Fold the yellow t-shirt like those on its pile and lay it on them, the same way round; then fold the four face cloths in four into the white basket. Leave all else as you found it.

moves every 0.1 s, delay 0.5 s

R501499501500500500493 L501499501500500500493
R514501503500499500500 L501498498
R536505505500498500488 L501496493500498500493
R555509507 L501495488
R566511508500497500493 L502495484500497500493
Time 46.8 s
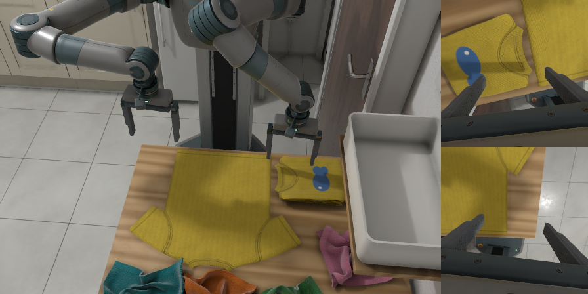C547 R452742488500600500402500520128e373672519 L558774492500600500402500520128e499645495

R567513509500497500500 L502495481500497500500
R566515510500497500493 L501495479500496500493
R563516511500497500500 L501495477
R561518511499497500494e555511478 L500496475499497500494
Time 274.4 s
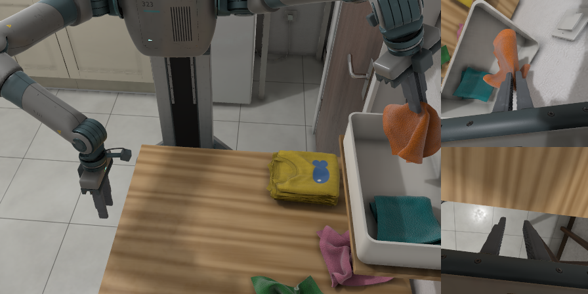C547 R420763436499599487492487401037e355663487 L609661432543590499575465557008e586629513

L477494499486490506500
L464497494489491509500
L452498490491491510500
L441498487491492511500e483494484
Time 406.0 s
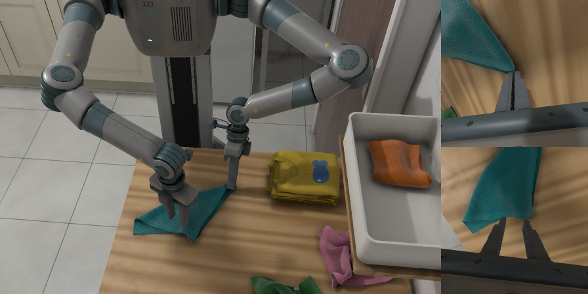C547 R473774433500600501584501446036e401682476 L510789476491594467524534591003e591686501

hold
L500500501
R502507504500498501500
R507522510501494502500e517514504
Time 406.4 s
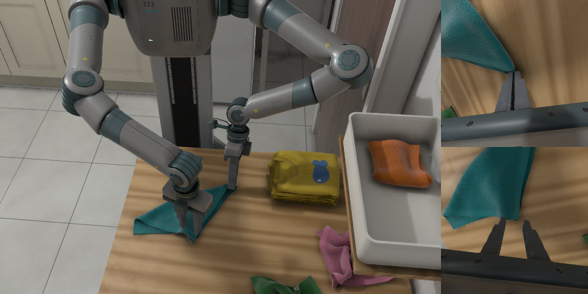C547 R480777430500600501589501455036e412687477 L510789476491594467524534591003e590686501

R508532512501493503500e523520505
R507532509
R503525505500497501500
R500519503
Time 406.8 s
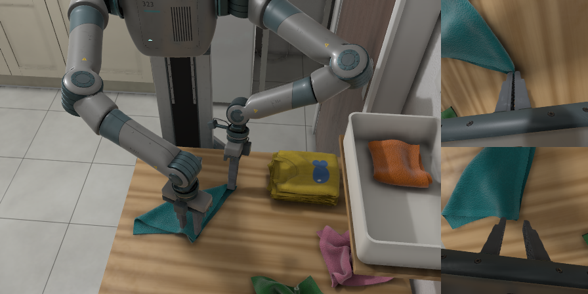C547 R480777430500600501589500455036e412688477 L510789476491594467524534591003e590686501

R499514502
R499510501
R498506501500500500493
R496504502
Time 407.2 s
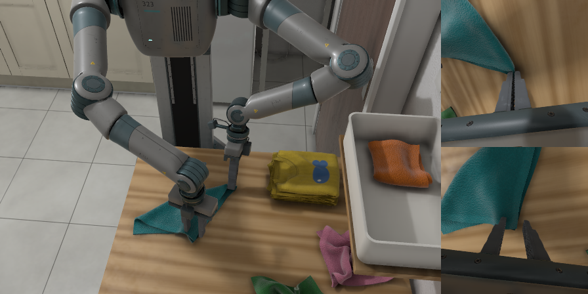C547 R483787432498600502592503461036e417692478 L510789476491594467524534591003e590686501

R494503503500500500494
R493502504
R493501504500500500493
R493501504
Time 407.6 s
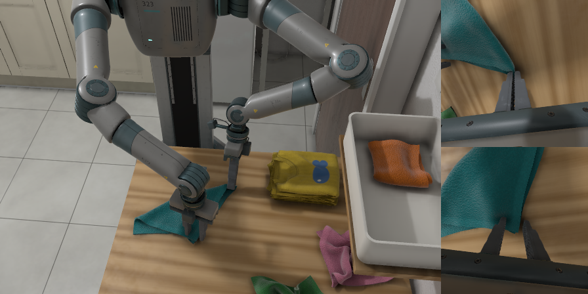C547 R483791432497600502592503462036e419696479 L510789476491594467524534591003e590686501

R494501503500500501494
R494501503
R495501503500500501497
R495501503
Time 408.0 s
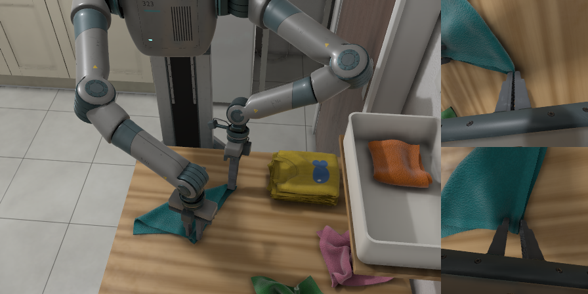C547 R481791433497600502592504462017e418696479 L510789476491594467524534591003e590686501

hold
hold
hold
hold
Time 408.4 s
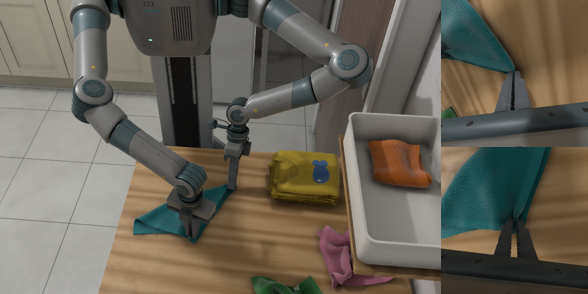C547 R480791434496600502592504462006e416696479 L510789476491594467524534591003e590686501

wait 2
R497495502500501500500
R496488503500502500500
R495482504
R495479505499502499500e489484497
R495478505499502499500
R496479505499502499500
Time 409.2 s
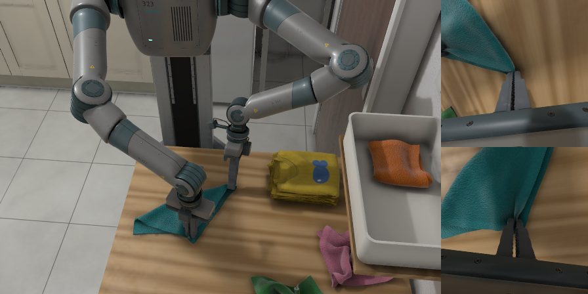C547 R479791434496600502592505462006e416696478 L510789476491594467524534591003e590686501

R497485503
R498491502
hold
hold
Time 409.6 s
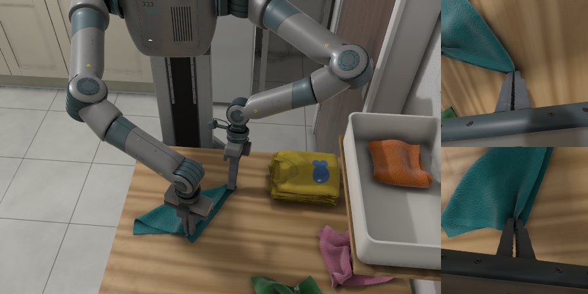C547 R478787435496600502592504460006e413693478 L510789476491594467524534591003e590686501

hold
hold
hold
R498499501
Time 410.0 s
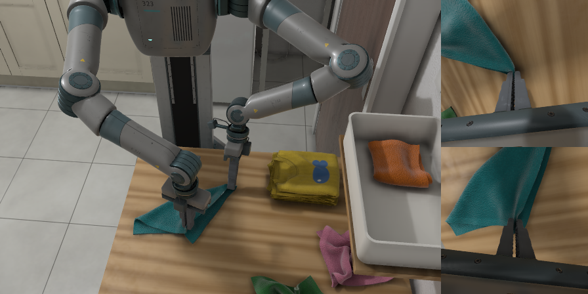C547 R477782435497600501591503458006e410688477 L510789476491594467524534591003e590686501

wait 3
R491493501499507499500 L498491496501498500500
R483486501498513499500 L496483491502497499500
R475480500497519498500 L494475486503495499500
R473478500497521498500 L492473484504495499500
R472477499497521498500 L492472482504495499500
R472476498497521499500e473482500 L492471481504495499500
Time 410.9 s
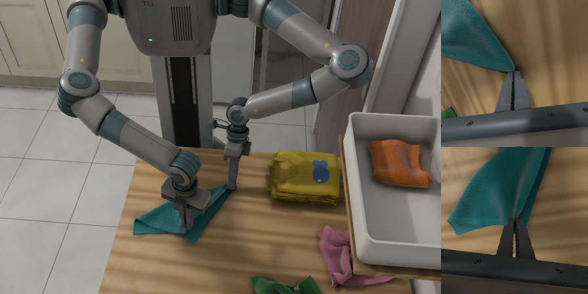C547 R477782435497600501591503458006e410688477 L510789476491594467524534591003e590686501

R472475498497521499500e472481501 L491470480503495499500
R471474497497521499500e473479502 L490469479503494499500e490485493
R470474497497521498500 L489468477504495499500e483472490
R469473497497521498500 L488468476504495499500
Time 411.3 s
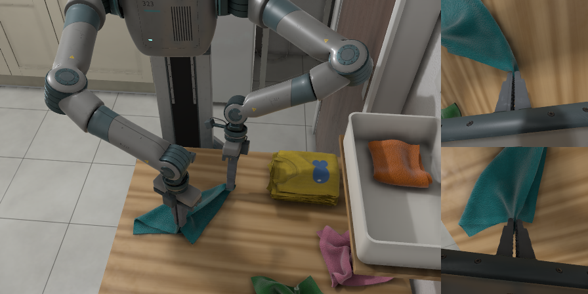C547 R471777435499600499582501443006e401684476 L509783472493595469520532593003e588680499

R468471496498519499500 L486465474503496499500
R466470495498518499500 L484465474503497499500
R465467493497517499500 L482462471503498499500
R464465493497516499500 L479461469503498500500
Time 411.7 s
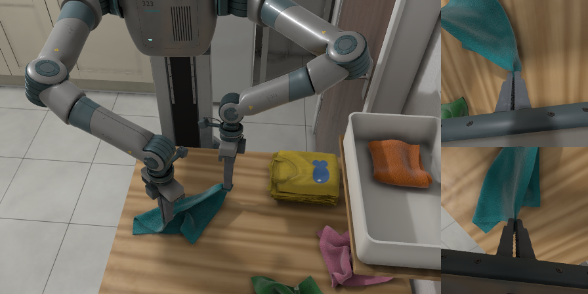C547 R462770434499600495567497426006e391677476 L507774465495596473515528595003e585673496

R464464492497516499500 L476459467503498500500
R464464492497516499500e475479510 L474460467503498500500
R465467492497516499500e476480511 L475462468503498500500
R467469493497516499500 L476466469
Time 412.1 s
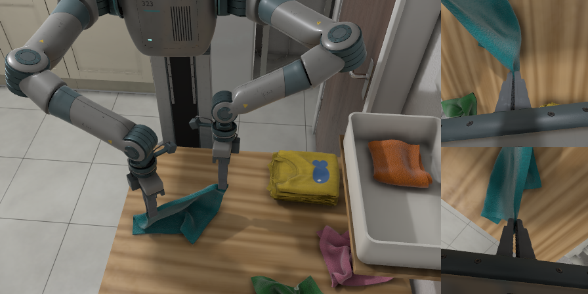C547 R452761432500600492549493413006e381671478 L503764457498597476511524597003e579664493

R469472494497515499500 L476469469502499500500e468489488
R471473495498513499500 L477472468e467491488
R471475495498512498500 L477474467e466493488
R472476496499512498500 L477476466e466495489
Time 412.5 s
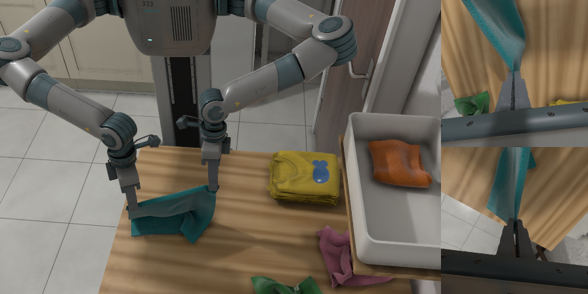C547 R441750429500599489532490406006e371664481 L496751446498598480509520598003e571657490

R473478496498512499500 L477478468
R476480497498512499500 L479480471
R481485499498511499500 L483485477
R485489500498511499500 L488490484
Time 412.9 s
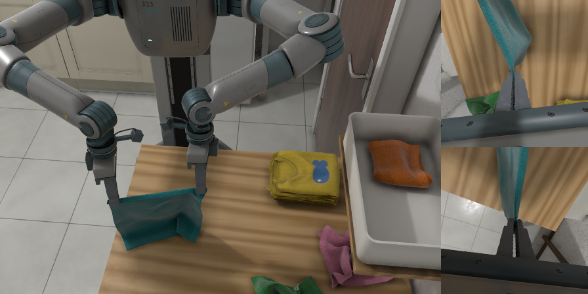C547 R431740427499599486515486402006e363658485 L488741435498598483508517598003e562653486

R490497504497508499500 L493498495497499500500
R495504509496504500500 L497505505495500500500
R499514517495502501500 L501514515494500500500
R502520523494500501500 L504521522494500500500
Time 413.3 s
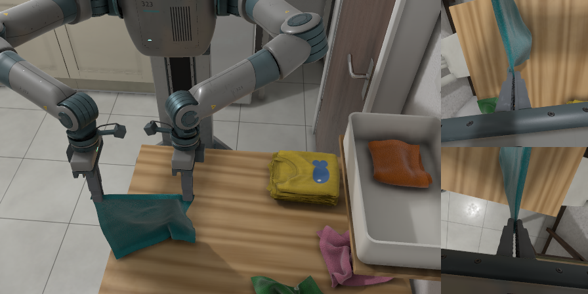C547 R422734425499599484502484401006e356654488 L480734424498599483508517598003e551651483

R504526528494500501500e490507504 L506526527494499500500
R504528530494500501500 L506529530494499500500
R504528532494500501500 L506528532494499501500e514506503
R504527534494500501500 L505528534494500501500
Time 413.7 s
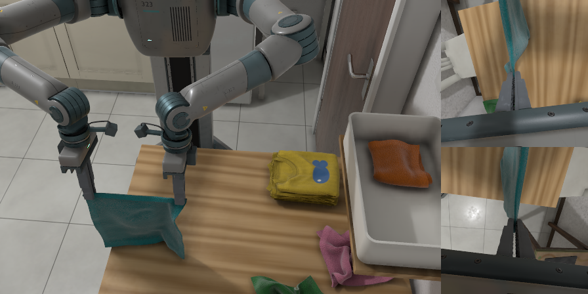C547 R418732425499598481492481402006e352653491 L476732421498598481508519598003e547651482

R504526536494500501500 L506527536494500501500
R504526538494500501500 L505527538494500500500
R503527539494500501500 L505528539494500500500
R504528540494500501500 L505528540494500500500
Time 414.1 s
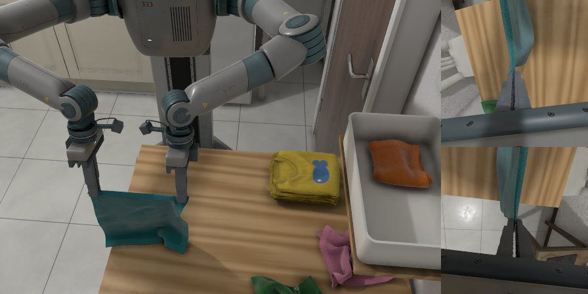C547 R419739433498597474492474404006e348655492 L477739428498597474508526596003e552652483

R504529540494499501500 L505530540494500501500
R504530540494499501500 L505530540494500501500
R504531540495500501500e505523494 L505531540494500501500e499524495
R504529539495500500500 L505529539494499500500
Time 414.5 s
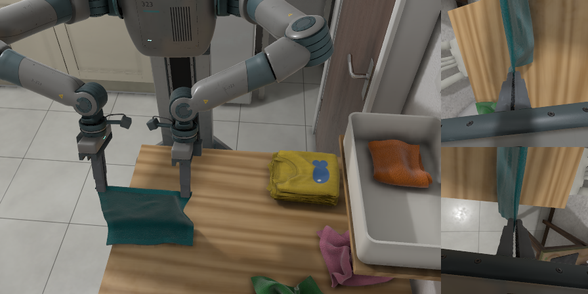C547 R420748443498595468492467406006e345658493 L478748438497595467507533594003e556654484

R503526537495500501500 L505526538494499500500
R503523536496500501500 L505523537
R503520534497500501500 L504519535496500501500
R503516532497500500500 L504516532497500501500
